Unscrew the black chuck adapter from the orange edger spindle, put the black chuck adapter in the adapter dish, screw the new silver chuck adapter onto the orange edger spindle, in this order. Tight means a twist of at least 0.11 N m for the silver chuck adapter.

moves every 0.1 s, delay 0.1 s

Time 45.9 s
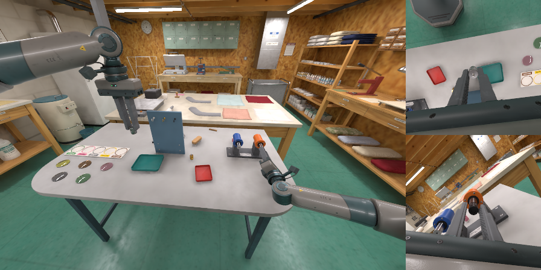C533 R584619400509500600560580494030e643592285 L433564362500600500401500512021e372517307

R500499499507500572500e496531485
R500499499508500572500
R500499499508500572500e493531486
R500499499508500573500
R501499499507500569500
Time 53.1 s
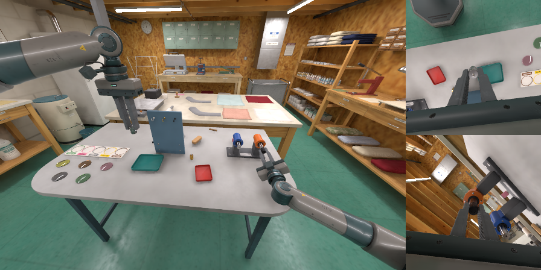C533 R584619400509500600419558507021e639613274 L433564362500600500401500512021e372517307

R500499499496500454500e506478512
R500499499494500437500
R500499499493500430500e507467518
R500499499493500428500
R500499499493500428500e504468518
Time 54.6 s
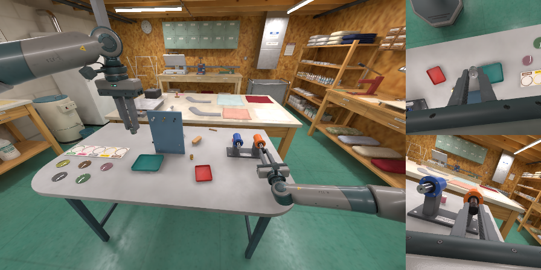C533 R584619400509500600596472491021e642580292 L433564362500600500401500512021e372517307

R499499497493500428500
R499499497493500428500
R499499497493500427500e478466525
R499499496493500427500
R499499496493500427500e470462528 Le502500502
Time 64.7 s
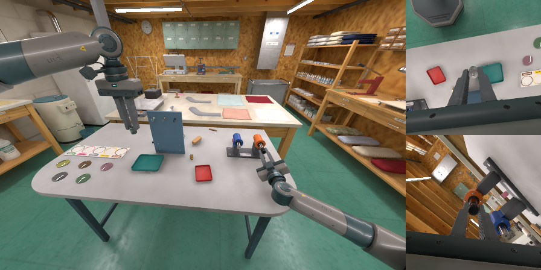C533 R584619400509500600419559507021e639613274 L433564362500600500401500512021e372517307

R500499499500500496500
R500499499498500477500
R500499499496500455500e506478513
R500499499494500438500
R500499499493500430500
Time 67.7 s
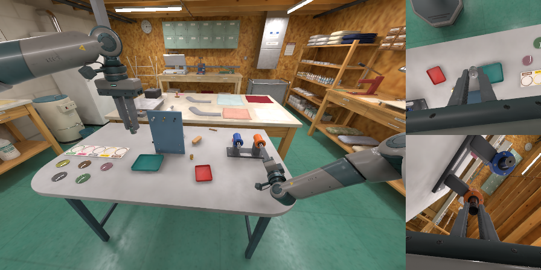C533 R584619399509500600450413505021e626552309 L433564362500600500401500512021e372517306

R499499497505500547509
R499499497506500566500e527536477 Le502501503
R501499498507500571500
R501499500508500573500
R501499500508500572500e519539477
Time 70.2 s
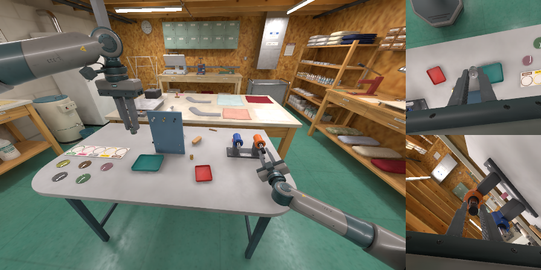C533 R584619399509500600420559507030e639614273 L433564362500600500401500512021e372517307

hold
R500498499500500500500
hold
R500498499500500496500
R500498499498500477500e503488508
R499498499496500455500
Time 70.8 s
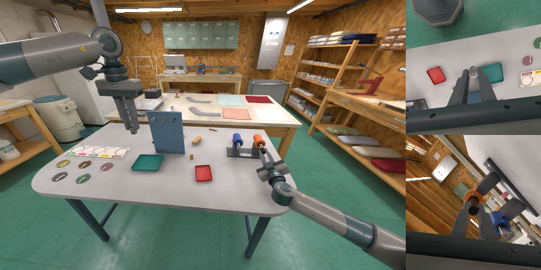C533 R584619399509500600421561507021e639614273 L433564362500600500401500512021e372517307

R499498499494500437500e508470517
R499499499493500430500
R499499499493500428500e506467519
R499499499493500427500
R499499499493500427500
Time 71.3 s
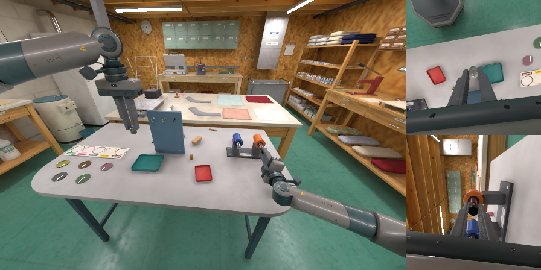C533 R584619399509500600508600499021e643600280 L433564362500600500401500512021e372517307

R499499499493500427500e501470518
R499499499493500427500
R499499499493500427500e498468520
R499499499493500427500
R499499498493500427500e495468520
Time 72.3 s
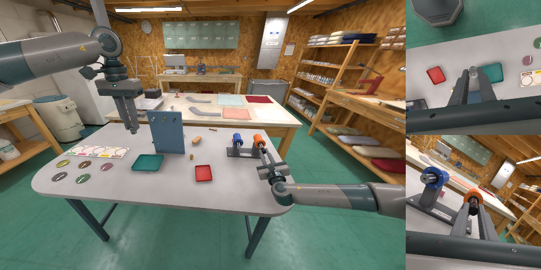C533 R584619399509500600588453492021e641577293 L433564362500600500401500512021e372517307

R500499497493500427500e481465525
R500499497493500427500
R500499496493500427500e475463527
R500499496493500427500e471463527
R500499496494500431500e467464528
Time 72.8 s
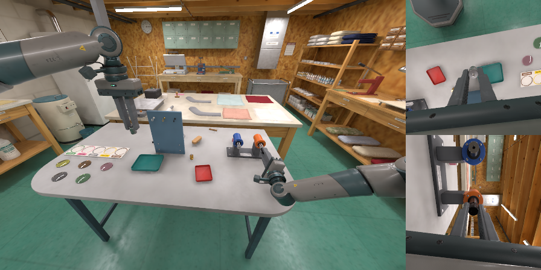C533 R584619399509500600504400500021e635562302 L433564362500600500401500512021e372517306

R500499496495500450500e476475519
hold
R500499497499500490500
hold
hold
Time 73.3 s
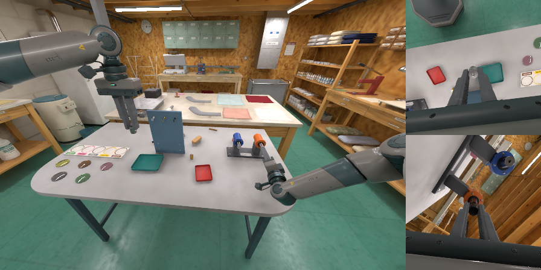C533 R584619399509500600451413505021e627552308 L433564362500600500401500512021e372517306

hold
R500499496502500523510
R500499496505500547509
R500499497506500565500e527537477
R501500499507500571500
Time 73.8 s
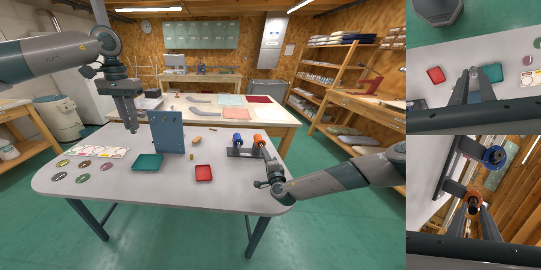C533 R584619398509500600479402502030e630555306 L433563362500600500401500512021e372517307

R501499500507500572500e521538477
R501500500508500572500
R501498499508500572500e515535479
R501498499508500572500
R500498499508499572500
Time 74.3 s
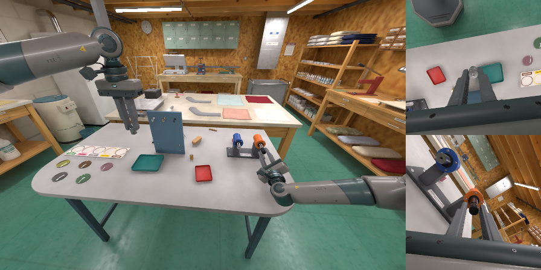C533 R584619399510501600573432493030e639572297 L433564362500600500401500512021e372517307

R500499499508499572500e508534481
R501499499508500572500
R500499499507500573500e504530484
R500499499507500573500
R500498499508500572500e502529484
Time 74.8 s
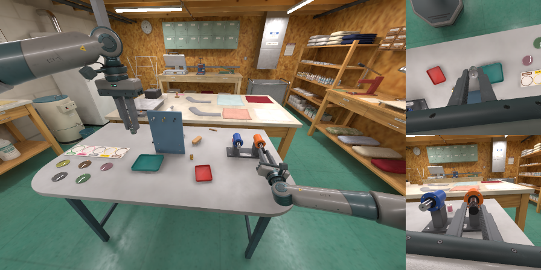C533 R584619399509501600595529491030e643585289 L433564362500600500401500512021e372517307

R500499499508500572500
R501499499508500572500
R501499499507500572500e497530485
R501499499507500572500
R500498499507500572500e494529486
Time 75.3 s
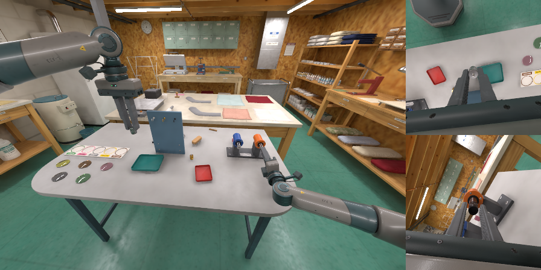C533 R584619399509500600523597497030e643598281 L433564362500600500401500512021e372517307

R500499499508500573500
R500499499508500573500e490532486
R500499499507500569500
R500499499505500549500
R500499499503500527500
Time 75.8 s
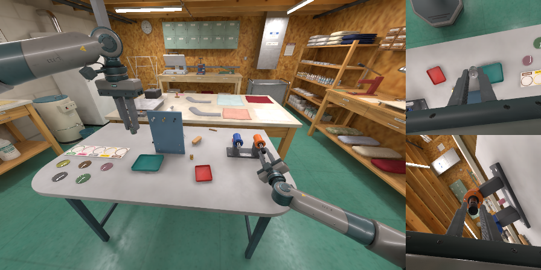C533 R584619399509500600429570506030e640610275 L433564362500600500401500512021e372517307

hold
R500499499501500502470
hold
hold
hold
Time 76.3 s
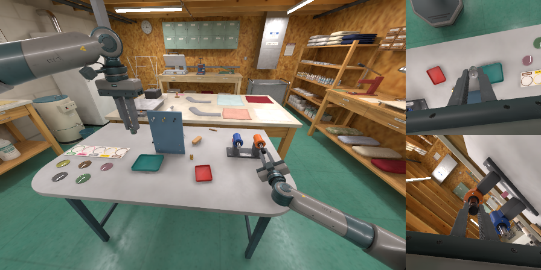C533 R584619399509500600419559507021e639614273 L433564362500600500401500512021e372517307

R500499499500500496500
R500499499498500477500
R500499499496500455500e507477513
R500499499494500437500
R500499499493500430500
R500499499493500428500e506468518
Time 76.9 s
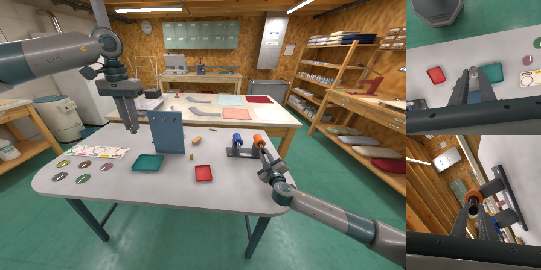C533 R584619399509500600457590504021e642605277 L433564362500600500401500512021e372517307

R500499499493500428500
R499499499493500428500e502468519
R499499499493500427500
R499499499493500427500e499469519
R500499499493500427500
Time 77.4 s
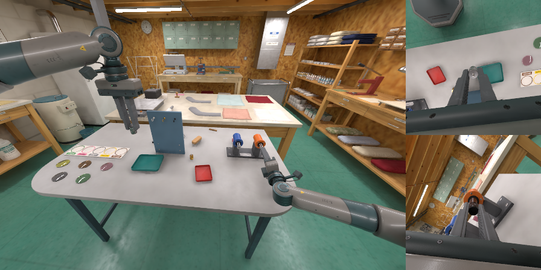C533 R584619399509500600556582495021e643593284 L433564362500600500401500512021e372517307

R500499499493500428500e497469519
R500499499493500428500
R500499498493500428500e494468520
R499499498493500427500
R499499498493500427500
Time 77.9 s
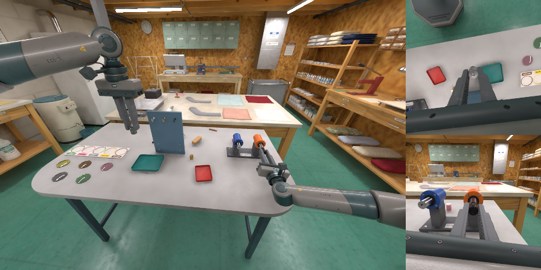C533 R584619399509500600599493491021e642580291 L433564362500600500401500511021e372517307

R499499498493500428500e487469522
R499499497493500428500
R500499497493500428500e481465525
R499499497493500427500
R500499497493500427500
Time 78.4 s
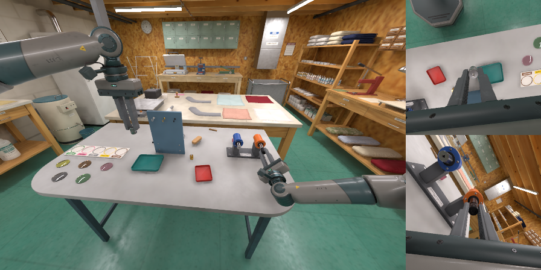C533 R584619399509500600543410496021e636566300 L433564362500600500401500512021e371517307

R499499497493500427500e472463527 Le502500501
R500499497494500432500
R500498499495501451500
R501498500497501473500
hold
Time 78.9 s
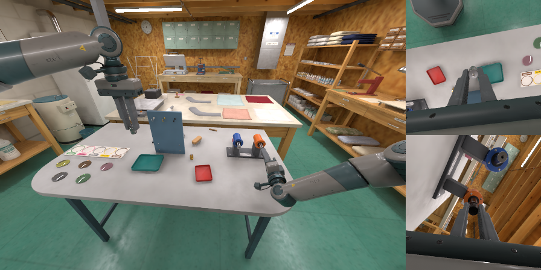C533 R584619398509500600459409503021e628554308 L433564362500600500401500512021e372517307

hold
R500498499
hold
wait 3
R499498499
hold
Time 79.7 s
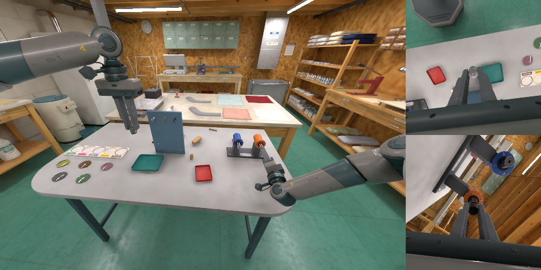C533 R584619398509501600451413505021e627553308 L433564362500600500401500512021e372517307

hold
R499499495
R499498491501500501500e507508495
R499497482501500506500e515514488
R497494475502500513500e525523480
R490493471502502523500e524530479
R480492473502504531500
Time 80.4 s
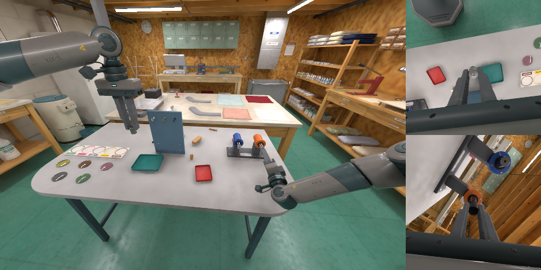C533 R583618394510501600456410505021e631556305 L433564362500600500401500511021e372517307

R465498479500507537500
R452502485499509540500
R442507489497510541500
R438509491496511541500
R436509491496511541500
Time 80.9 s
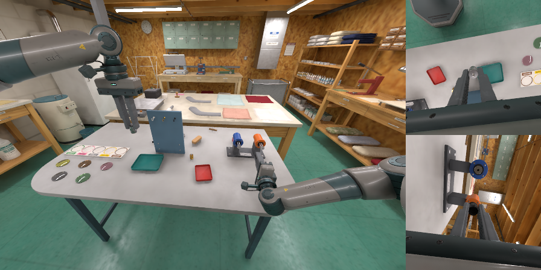C533 R569617386518508598506400508021e629569306 L433563362500600500401500512021e372516307

R434510491496512542500
R434510491496511542500
R434510491496511541500
R435509491496511541500
R435509491496511541500e448531512
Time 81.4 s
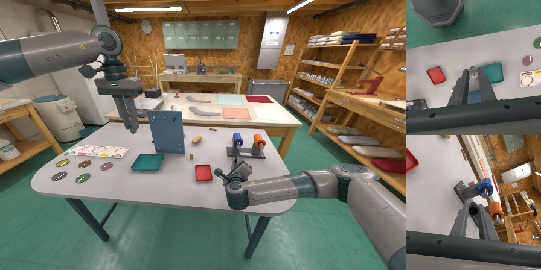C533 R542622383523528593562422508021e609586316 L433563362500600500401500512021e372516307

R434509491495511541500e448530509
R434509492495511540500e449531505
R435509492495511539500
R439508492496510537500
R451505493498508530500
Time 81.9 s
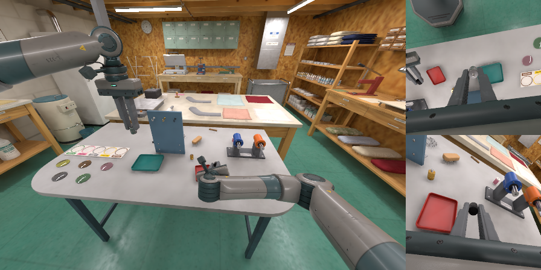C533 R512627379515548586597475497021e584604319 L433564362500600500401500511021e372517307

R465504495499506522500
R481501497500503513500
hold
R498499499500500502500
hold
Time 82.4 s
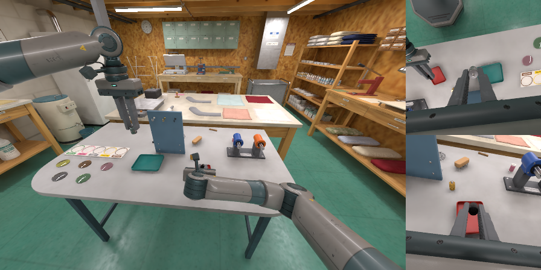C533 R500629378508553585600500490021e578609318 L434564362500600500401500512021e372517307

hold
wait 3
R502498498
hold
hold
hold
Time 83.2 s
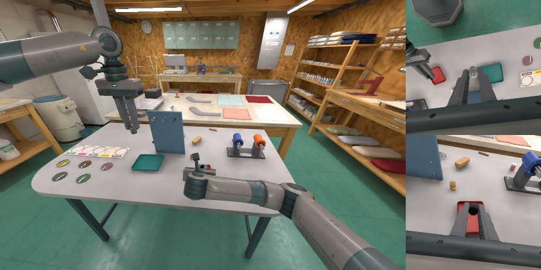C533 R500629378508553584600500491021e578609318 L433564362500600500401500512021e372517307

R502505501
R502512504
R503523508
R503529510500500501500
R503529509
R502524505
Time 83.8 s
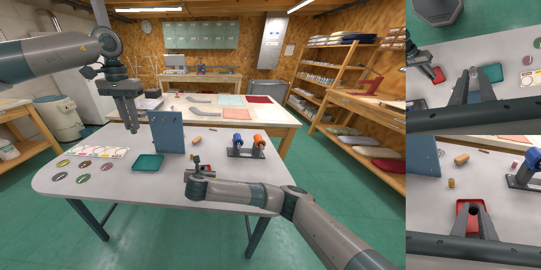C533 R501637381508553584600500490021e579613315 L433564362500600500401500512021e372517307

R501516502
R500509500
R501504499
R501501499500500500517
hold
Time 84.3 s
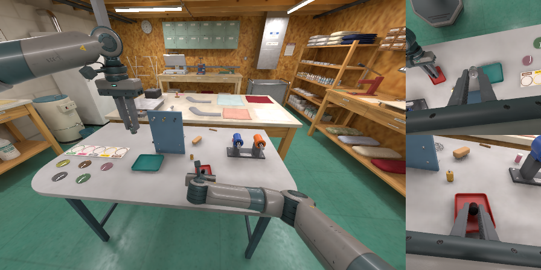C533 R501643382508553584600501491021e579615314 L433564362500600500401500512021e372517307

hold
hold
hold
hold
hold
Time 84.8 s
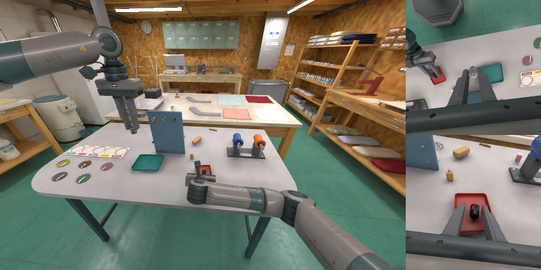C533 R501643382508553584600500490038e579615314 L433564362500600500401500512021e372517307

hold
R500493496
R500486492 L502498498500499500500
R500473486502500499500 L509498498498496500500
R502461482504499498497 L519499498495491501500
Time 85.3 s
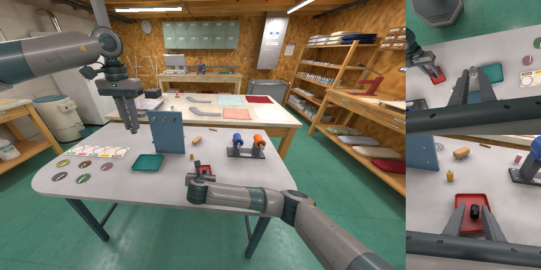C533 R501640381508553584600500491038e579614315 L434564362500600500401500511021e373516307

R506451481513496496500 L537499498489482501500
R512445482522493493500 L553499498484474502500
R518442484531490489500 L566498497480467502500e561488538
R521440485536488487500 L573498497478464502500e565491537
R522439484540487485500 L576498496477463502500e566495534
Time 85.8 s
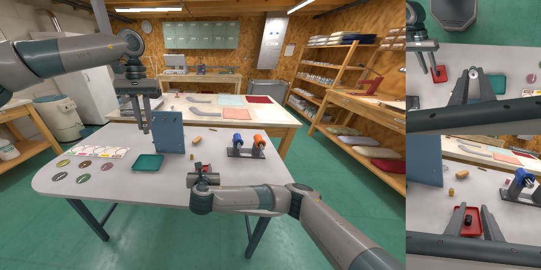C533 R504622374505534594600495497035e585608317 L449564362501599483401498485021e387513317

R521438482542486485500 L577498497477462502500e564502532
R520438480543486485500 L577498497477462502500e561506528
R520439479543485485500 L577497498478462502500e556510525
R520440477543485485500 L577497499478462502500e552512521
R520441475543485484500 L577496500478463501500e548514519
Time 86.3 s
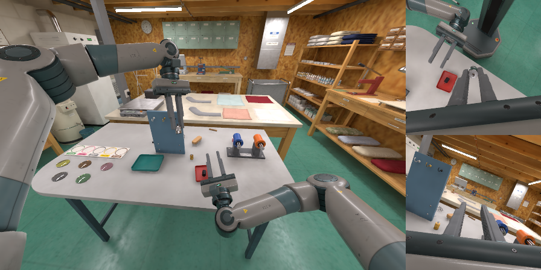C533 R512597368487477596596472507035e602595316 L479564361515588456423482439021e412512329

R518443474542486485500 L576496501478463501500
R517448475539487486500 L572496501479465501500
R513459479532489488500 L558497501483471501500
R509470484524492491500 L542498501488479500500
R505483490514495494500 L523498500494488500500
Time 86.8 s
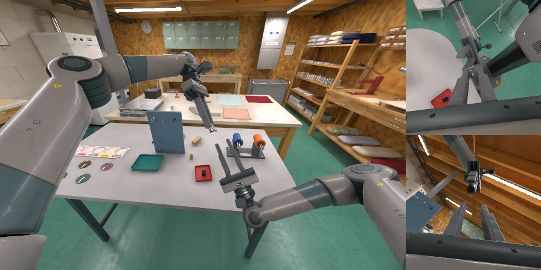C533 R519575358462435566587451503035e620579311 L509563362538573444461458418021e428518335

hold
hold
R500498499501500500500
R499499499
hold
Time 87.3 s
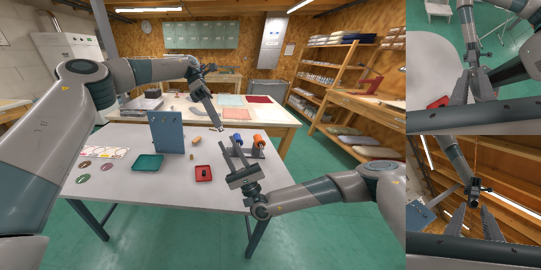C533 R521571356455430556584446500035e623575309 L516562363544570444470453417021e429519336

hold
hold
R499499499 L498499498
R498499499
hold
L498499499
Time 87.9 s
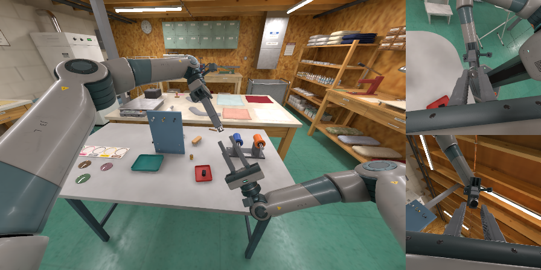C533 R520571356456430555584446500035e623576310 L515562363544571444470453417021e429519336

hold
hold
hold
R498495501500500500497e495495504
R496491504
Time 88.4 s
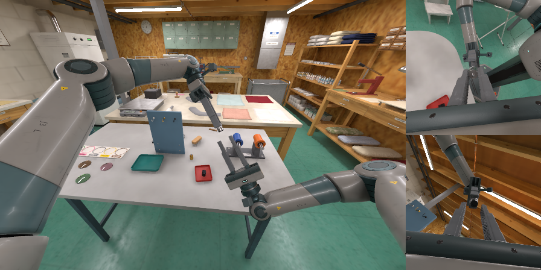C533 R520571356456430556585447500032e623576310 L515562363544571444470453417021e429519336

R492485509
R490482512
R490481512
R491484510
R493488507
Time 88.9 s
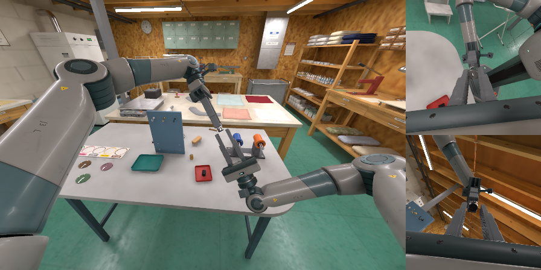C533 R517564361456430555585447500032e620571312 L515562363544571444470453417021e429519336

R495491505 L500499498
hold
hold
hold
R499499499500500500468
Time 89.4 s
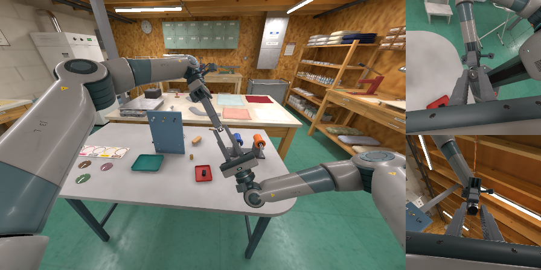C533 R516563362456430556585447500032e620570313 L515562363544571444470453417021e429519336

hold
hold
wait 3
L499499498500499500523
hold
hold
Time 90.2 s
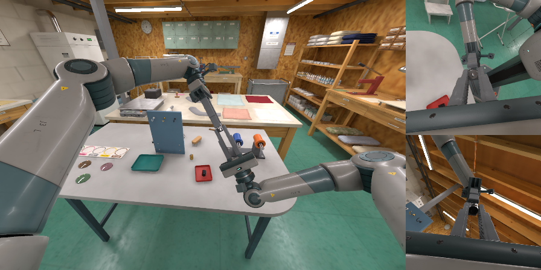C533 R516563362456430556585447500021e619570313 L515562363544571444470453417033e429519336

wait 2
L500499499
L499498500
L497495502
R500500497 L493488507
R502503495 L488480513
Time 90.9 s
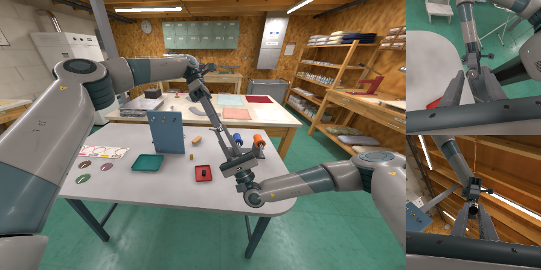C533 R516563362456430556585447500021e619570313 L515562363544571445471453417044e429518336

R508509493500502498500e505503496 L481474517
R515517494499505494500e513501491 L473472517
R526525499497510487500 L463474512e499495498
R535532507495517479500e538500470 L454478504e483493495
R543535513494522473500e544498463 L448482498e472493493
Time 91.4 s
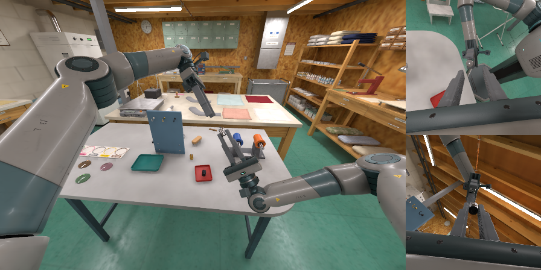C533 R520568361454433559581442497021e623570310 L506553369545570445471453417044e430517335

R547538517493525469500e545502458 L446485493e466496493
R550538520492526468500e539494462 L446486493e467497492
R552539521492527467500e534495464 L447487493e468498491
R553539521491527466500e527495469 L454489494e475499493
R553539520491527466500e520493477 L464492494e482499496
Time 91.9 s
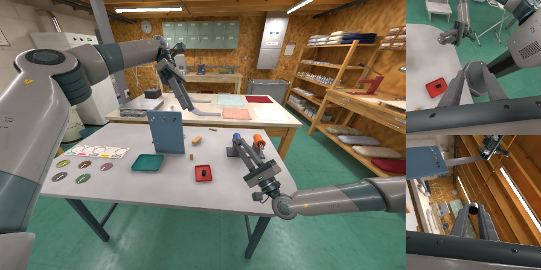C533 R539583369456459580546413481021e640569295 L485546368545571445471453417044e415514331

R554538519491527467500e511489487 L477495495
R554538519492527467500e505487496
R555537519492527467500e498487504
R557537519491528466500 L499499499
R555536519492527468500
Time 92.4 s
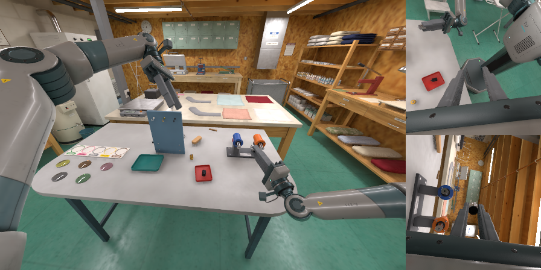C533 R562600377477486596493401484021e646565289 L475544367545571445471453417044e409513329

R551534519492525471500e483495521
R540532520494519477500e479495525
R527528523496513484500e478500525
R516522525498508491500e480503522
R508516526
